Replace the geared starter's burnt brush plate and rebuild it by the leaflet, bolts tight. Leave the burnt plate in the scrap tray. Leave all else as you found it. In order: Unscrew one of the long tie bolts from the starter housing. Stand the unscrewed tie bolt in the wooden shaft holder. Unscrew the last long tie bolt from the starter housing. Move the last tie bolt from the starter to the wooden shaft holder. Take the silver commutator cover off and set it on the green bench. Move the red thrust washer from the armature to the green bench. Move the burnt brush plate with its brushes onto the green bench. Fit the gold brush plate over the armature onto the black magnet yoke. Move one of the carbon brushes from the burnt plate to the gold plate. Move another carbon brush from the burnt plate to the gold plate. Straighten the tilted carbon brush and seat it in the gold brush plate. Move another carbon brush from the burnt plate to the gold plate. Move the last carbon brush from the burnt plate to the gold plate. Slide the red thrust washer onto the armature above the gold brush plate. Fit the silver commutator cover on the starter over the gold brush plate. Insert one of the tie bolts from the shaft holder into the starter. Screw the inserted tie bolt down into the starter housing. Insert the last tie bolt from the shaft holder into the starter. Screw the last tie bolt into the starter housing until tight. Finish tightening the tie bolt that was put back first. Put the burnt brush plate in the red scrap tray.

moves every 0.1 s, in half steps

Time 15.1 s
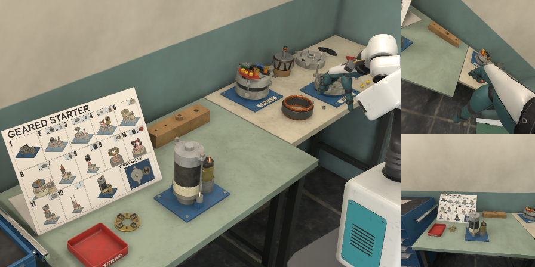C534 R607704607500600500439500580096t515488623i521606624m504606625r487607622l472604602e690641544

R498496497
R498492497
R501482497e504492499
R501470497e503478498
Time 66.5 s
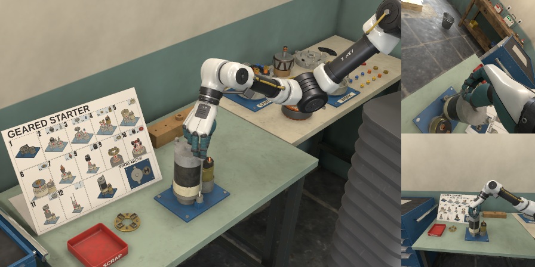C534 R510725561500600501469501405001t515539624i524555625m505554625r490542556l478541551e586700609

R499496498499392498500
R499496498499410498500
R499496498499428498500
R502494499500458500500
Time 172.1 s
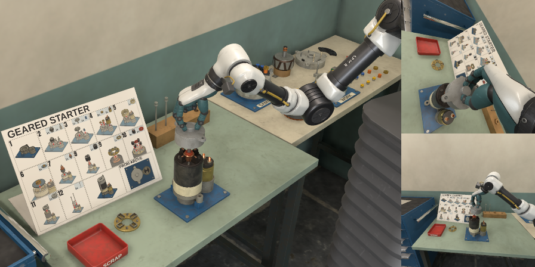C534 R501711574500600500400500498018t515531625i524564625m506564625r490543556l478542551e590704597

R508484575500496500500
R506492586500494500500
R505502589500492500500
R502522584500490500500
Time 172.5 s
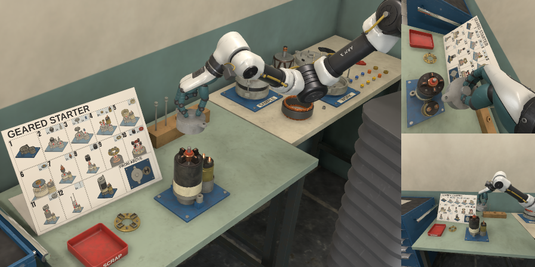C534 R502711592500600500400500494018t515531625i524564625m506564625r490543556l478542551e590700621

R498544572500492500500
R494568562500494500500
R491584554
R490594548500500500500
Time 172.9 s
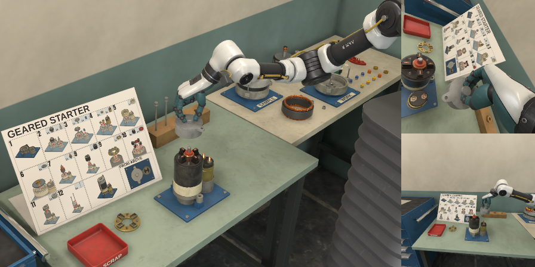C534 R500726605501600500400501490018t515531625i524564625m506564625r490543556l478542551e595695639

R488596542500504500500t500515496m500494498
R486594536499506503500
R488590532501506502500
R491580526501508502500
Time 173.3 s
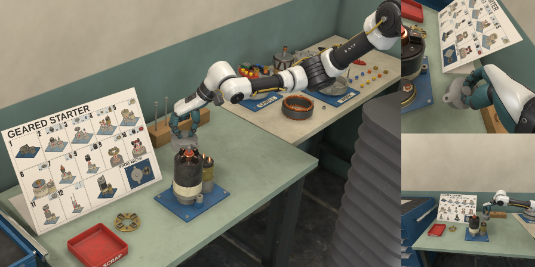C534 R497746613501600500400501494018t514531625i524564625m506565625r490543556l478542551e599699637

R494568519500508500500
R495556513500508500500
R497546509501506502500
R499534503501504502500
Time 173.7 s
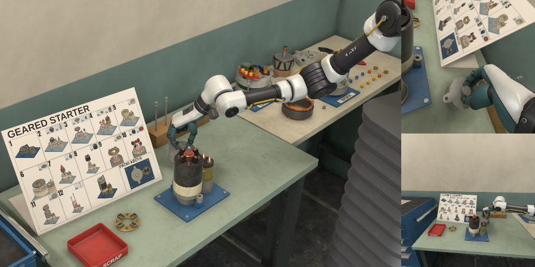C534 R496758615500600500400500499018t514531625i524564625m506565625r490543556l478542551e599702631

R503524501
hold
R502500499
hold
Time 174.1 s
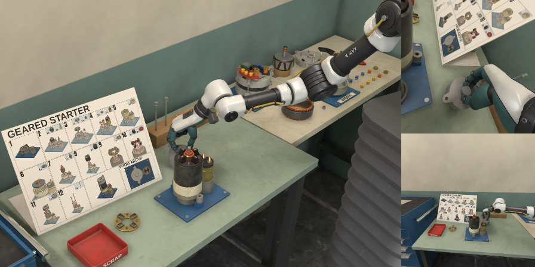C534 R496760615500600500400500499018t514531625i524564625m506565625r490543556l478542551e599703629

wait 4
R499494498
hold
hold
hold
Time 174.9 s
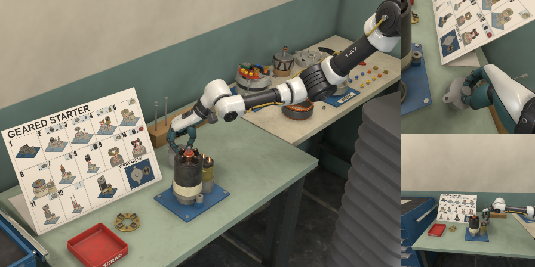C534 R495760615500600500400500499018t514531625i524564625m506565625r490543556l478542551e599703629

R503498498
R503504498
R502508499
R502506499499500503500
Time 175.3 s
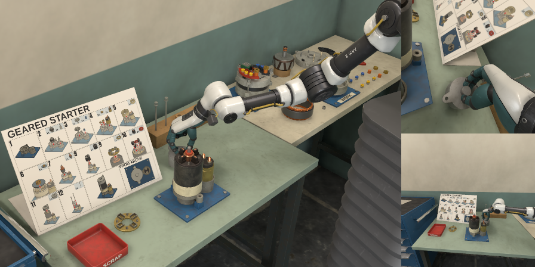C534 R495762615500600500400500499018t514531625i524564625m506565625r490543556l478542551e599703628

R502506499
hold
R502500499
R502500499t502514496i499492498m500493497
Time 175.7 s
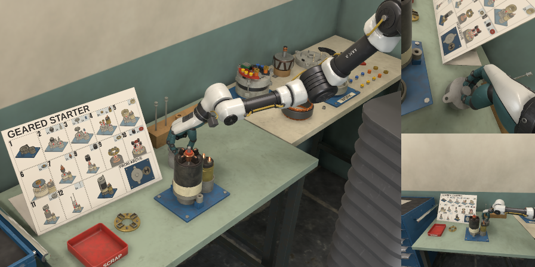C534 R495763615499600500400499499018t514532625i524564625m506565625r490543556l478542551e599703628

R502502499
R502496499
hold
hold
hold
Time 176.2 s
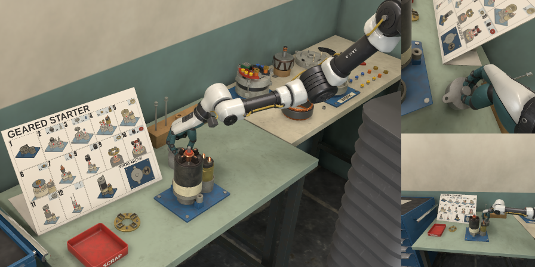C534 R495763615499600500400499499019t515531625i524565625m507565625r490543556l478542551e599703627

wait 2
Rt502512496i499493498m500494498
Rt501505499i499497499m500497499
R503496498t500499500i500501500m500501500
Rt500497500i500503500m500503500
Rt500496500i500505500m500505500
Rt500492500i500507500m500507500r500498504l500499503
Rt500494500i500504500m500504500r500499504
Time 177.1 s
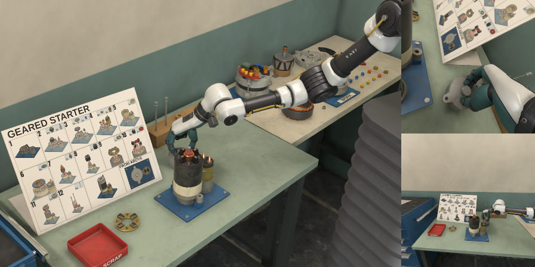C534 R495763615499600500400499499031t515525625i524571625m507571625r490542558l478541552e599704628

Ri500501500m500501500r500498507l501498506
Rl500499503
R502490499502500499500r500500504
R502482499m500499500r500500502l500500502
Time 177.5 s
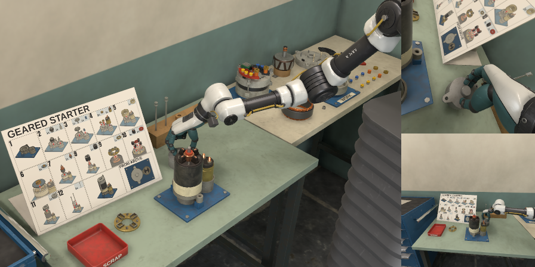C534 R495762615500600500400500499033t515523625i524571625m507571625r490541563l478540556e599704628

R502474499r500500502
R502472499t500501500
R502476499r500500502l500500502
Rr500499501
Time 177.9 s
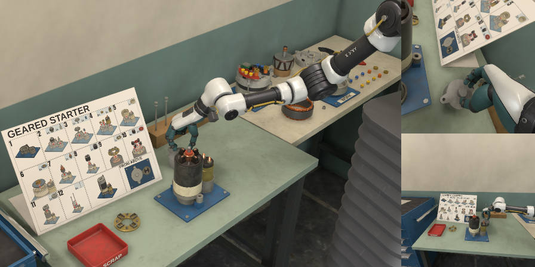C534 R495758615500600501400500499032t515523625i524571625m506570625r490541566l478539558e599703630

hold
Rl501500501
hold
Rt500499500i500501500
Rt500493501i499508502m499493496
Rt500481502i496520502m498479481
Rt500471500i494528500m499476465
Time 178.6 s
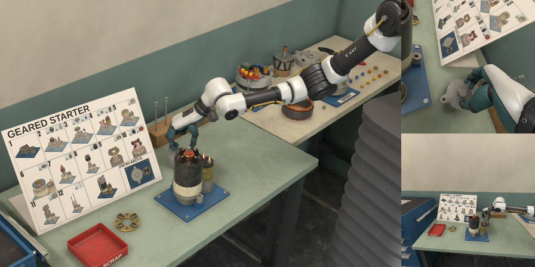C534 R495758615500600500400500499039t515517626i523579627m505561620r490540566l479539560e599703630

Rt500472497i493526496m501482458
Rt501481496i495516496m501493472
Rm501498484
Rm500500493
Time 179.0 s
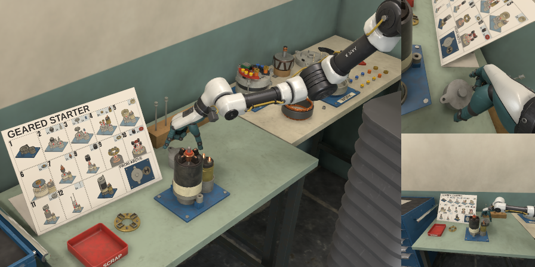C534 R495758615500600500400500499070t515489623i516604624m506544578r490540566l479539560e599703630

Rt500499500
hold
hold
R503484483t500515502i500491502
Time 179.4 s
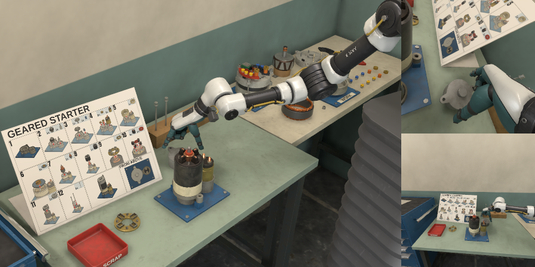C534 R495758615500600500400500499072t515488623i516606624m506544574r490540566l479539560e599703630

R506468467t500512502i500488502
R508452448t500512501i500488501
R510444440500498500500t500507496i500489494
R511432427t500509491i500489489
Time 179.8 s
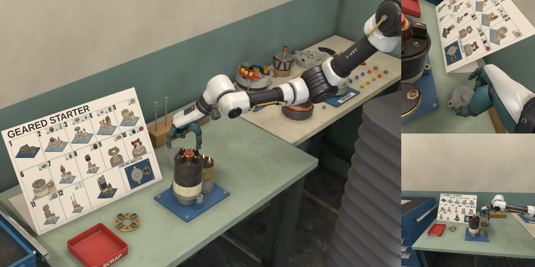C534 R497750607500600500400500499050t515503625i516590625m506544574r490540566l479539560e599704627

R513426423t500511486i500488483
R513422423t501510485i501489487
R511420424499502498500t501512490i501490493
R510426423499504498500t500504496i500501500
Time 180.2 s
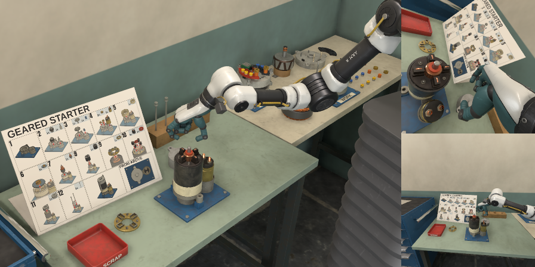C534 R499735591500600500400500499029t516516609i516575608m506544574r490540566l479539560e597706618

R508436424t500505498i500498499m500500499r500501499l500500499
R507450429t500504499i500496500m501500500r500501500l500499500
R506458438i501495499
R506468445m500500501r500500501
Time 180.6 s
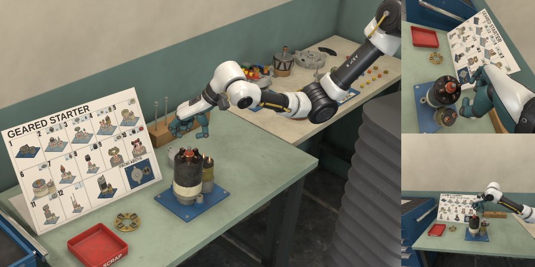C534 R500725577500600500400500500021t516522607i517571608m507544574r490541566l479539560e594707602

R505476455t500500499i500498499m499500500
R504492471500498500500t500502499i500495498m500500497r500500498l500501498
R503506483t500498500i500499500m500499500r499500500l500501500
R503516493t500502499i500497499m500500499r500500499l500501499
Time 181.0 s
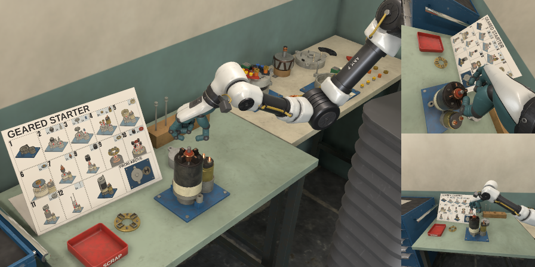C534 R500723570500600500400500500018t516523606i517568607m506544572r490541565l479539559e594707595

R503518498t501500500i500503501m500500502r500500501l500500501
hold
hold
hold
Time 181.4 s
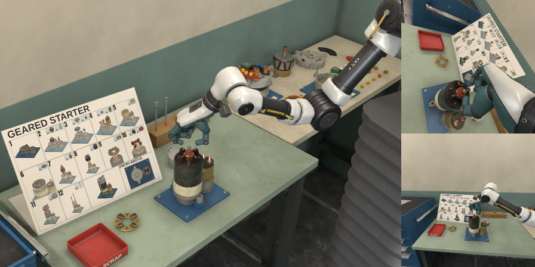C534 R500726570500600500400500500019t517523606i517571608m506544574r490541566l478539559e595707595

R503508498501500502500
R504518495
R505526497
R503524498
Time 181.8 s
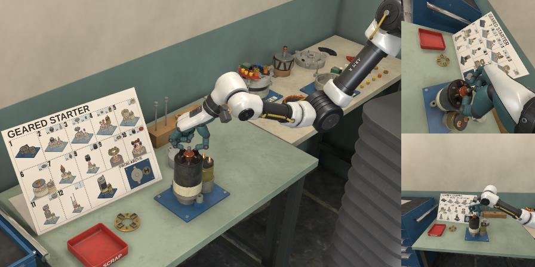C534 R501730569500600500400500499019t517523606i517571608m506544574r490541566l478539559e596708595

R503520501
R502512499
R502504499
hold
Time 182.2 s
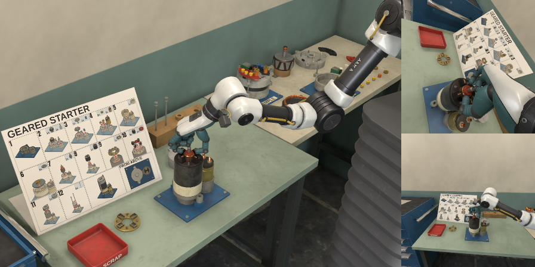C534 R501733570500600500400500500019t517523606i517571608m506544574r490541566l478539559e597708595

hold
Rt500504500i500495500
hold
Ri500495500
Rt500502500i500495500
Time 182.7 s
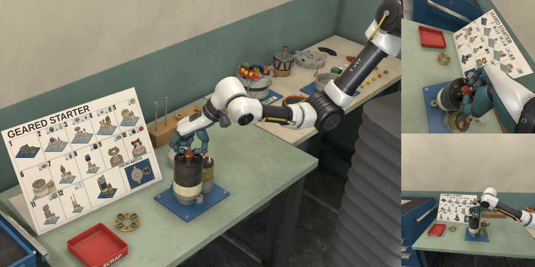C534 R501733570500600500400500500013t517527606i517566608m506544574r490541566l478539559e597709595

Rt500502500i500495500
Rt500497501i501495500
Rt500498501i500499500
Rt500501500i500498499m500500499r500500499l501500499
Rm500500497r500500497l501500498
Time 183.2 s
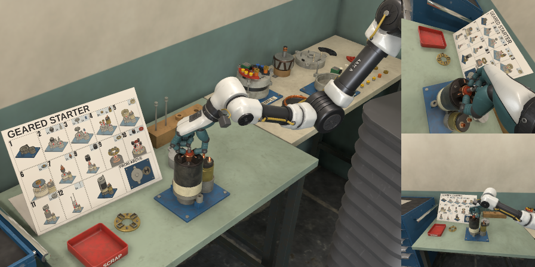C534 R500733570500600500400500500012t517527607i518563608m506544574r490541566l479539559e597709595

Rt500503499i500497499l501500497
Rt500502499m500500497r500500497
Rm500500497r500500497l500500498
Rr500501498l500501498
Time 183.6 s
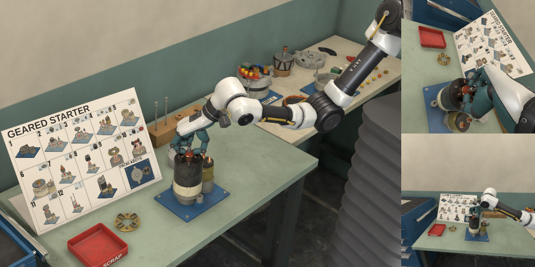C534 R500733569500600500400500500009t517529606i518562608m506544570r490540562l479539556e597709595

hold
Rm500500499
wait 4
R504498499
hold
hold
R504482499
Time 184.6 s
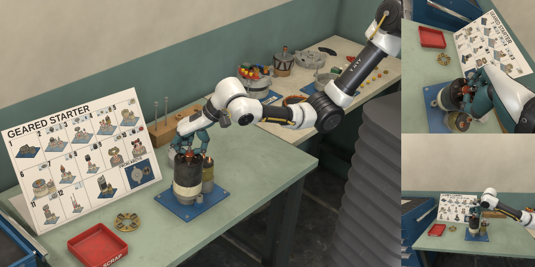C534 R501733569500600500400500500009t517529606i518562608m506544568r490541561l479540555e597709595

R504466499
R503450501501498502500
R504444502500494500500i500497498
R509440513500484500500
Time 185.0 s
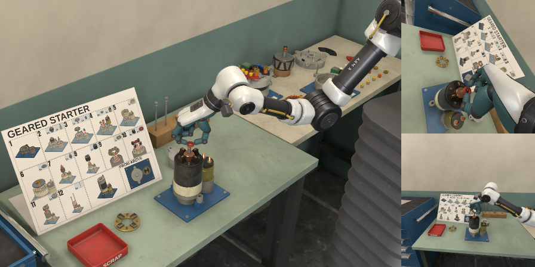C534 R501724570500600500400500497008t517529606i518562608m506544568r490541561l479540555e595707595

R515444529500476500500t500501500i500496499
R527462547500468500500
R540484558500466500500
R550506563500462500500
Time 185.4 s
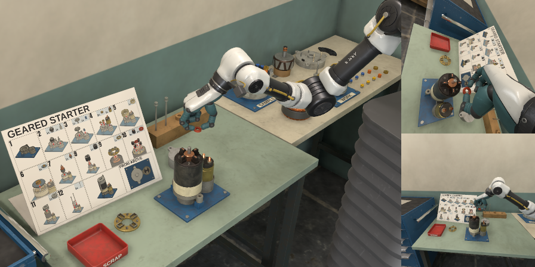C534 R507718580499600501403500475008t517529607i518561608m506544568r490541561l479540555e595706613

R558524560500460500500
R561542553499460498500
R562552545499460498500
R558560538499462498500
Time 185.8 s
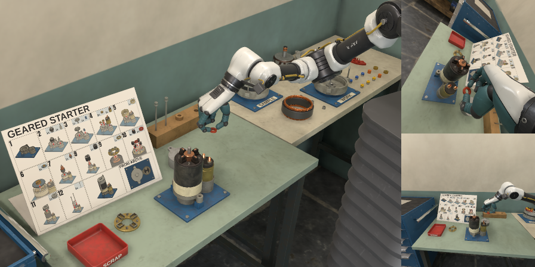C534 R519727591500600501414500449008t517529607i518561608m506544568r490541561l479540555e603696644

R553566531500460500500
R544568525498460501500
R539572522499460498500
R530572516499462498500
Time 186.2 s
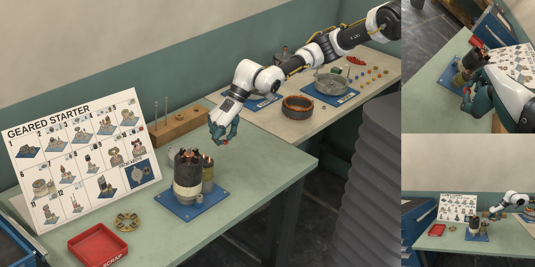C534 R528742596500600501432500427008t517529607i518561608m506544568r490541561l479540555e609686658

R522572511500462500500
R515574507500460500500
R508576504500460500500
R501576502500464500500
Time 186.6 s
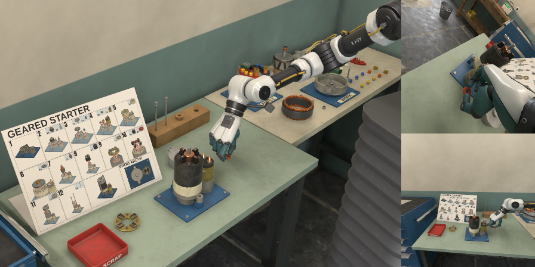C534 R530757598500600500454500411008t517529607i518561608m506544568r490541561l479540555e610692654

R500576500500468500500
R499566498501478502500
R501554497501488502500
R501540497
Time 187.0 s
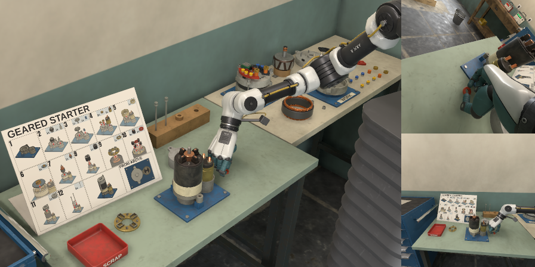C534 R530771598500600500466500406008t517529607i518561608m506544568r490541561l479540555e609700644

R501526497
R502514499
hold
hold
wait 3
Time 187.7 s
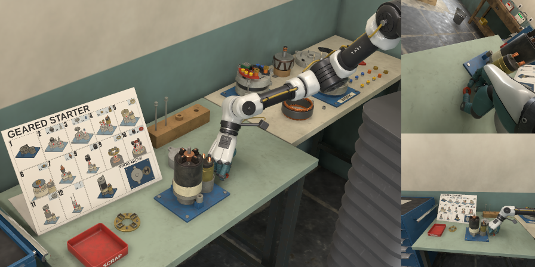C534 R530774598499600500466500406008t517529607i518561608m506544568r490541561l479540555e609701641

R499496498
hold
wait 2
R500500500
R500504500
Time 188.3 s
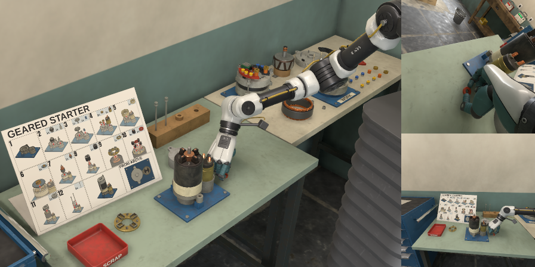C534 R529774598500600500466500406008t517529607i518561608m506544568r490541561l479540555e609701641

R501508497499500498500
R502508496
R502508499
R502506499
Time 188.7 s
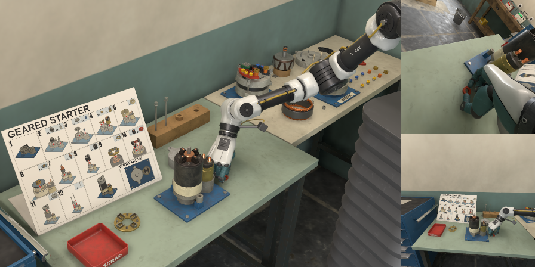C534 R529776598500600500466500406008t517530607i518561608m506544568r490541561l479540555e608702639

R502504499
R502496499
hold
Rt500502499i501496498
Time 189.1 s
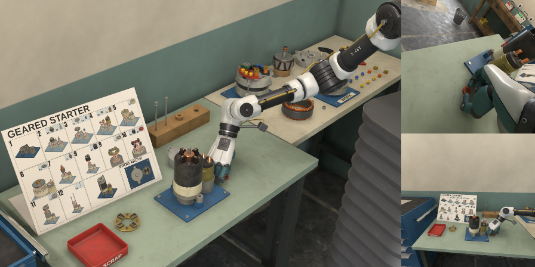C534 R529776598500600500466500406008t517530607i518561608m506544568r490541561l479540555e608702639

hold
hold
hold
Rt499501499i500498499
Rt500500499i500499500
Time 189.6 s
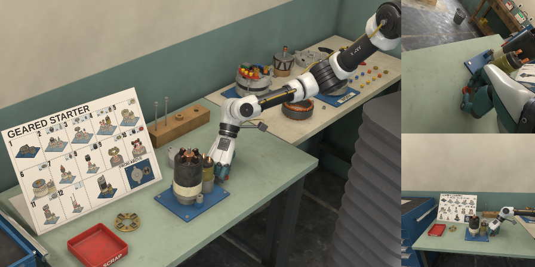C534 R529776598500600500466500406007t518530607i518561608m506544568r490541561l479540555e608702639

Rt500498500i500502500
Rt500495501i500504500
Rt499492502i499510500m500500501r500500501l500500501
Rt500495500i499508500m500500504r500500502l500499502
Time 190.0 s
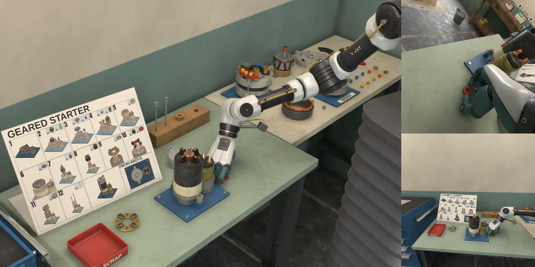C534 R529776598500600500466500406017t517524608i518567608m506544569r490541561l479540555e608702639

Rm500500505l500499503
Rt500501499r500500502
R501494497m500500502r500500502l500500502
R501486497m500500501
